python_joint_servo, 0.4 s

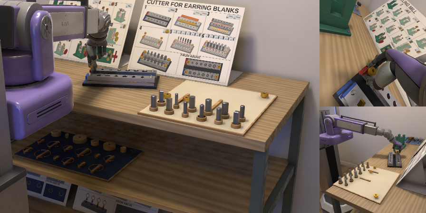R joints -12 80 98 23 -47 -39, 686 206 50, 2 0 -100, 76 65 2, 30, tips 15 25 122, 24 70 122, 7 70 123, -9 32 78, -19 32 70. Torso joints 702. Base. Camera -864 -854 626, 83 42 -37, 45 -89 1
arm.servo_j([-0.215, 1.391, 0.098, 0.395, -0.819, -0.681])
arm.gripper.move(0.030)
arm.move_thumb(0.015, 0.025, 0.122)
arm.move_index(0.024, 0.070, 0.122)
arm.move_middle(0.007, 0.070, 0.123)
arm.move_ring(-0.009, 0.032, 0.078)
arm.move_little(-0.019, 0.032, 0.070)
torso.move(0.702)
base.move(0.000, 0.000, 0.000)

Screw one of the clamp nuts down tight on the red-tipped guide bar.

arm.servo_j([-0.135, 1.415, 0.191, 0.690, -1.396, -1.608])
arm.gripper.move(0.031)
arm.move_thumb(0.014, 0.024, 0.122)
arm.move_middle(0.006, 0.071, 0.123)
arm.move_ring(-0.009, 0.031, 0.077)
arm.move_little(-0.018, 0.032, 0.070)
